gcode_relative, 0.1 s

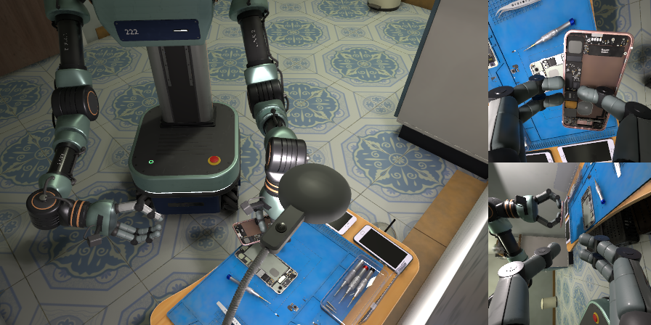R 612 23 521, 1 96 -27, 25 -26 -93, 23, tips 0 -21 145, 12 20 146, -12 20 146. L 627 278 481, 17 -15 -97, -90 -42 -10, 15, tips 0 18 130, 12 -14 131, -12 -14 131. Camera 1089 231 1211, -70 0 -72, 2 100 -2

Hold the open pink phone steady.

T1 G91 G1 X0.0 Y0.0 Z0.0 A0.0 B0.0 C0.0 S23.9
T2 G91 G1 X1.1 Y-7.7 Z1.9 A-0.9 B0.4 C3.4 S0.5
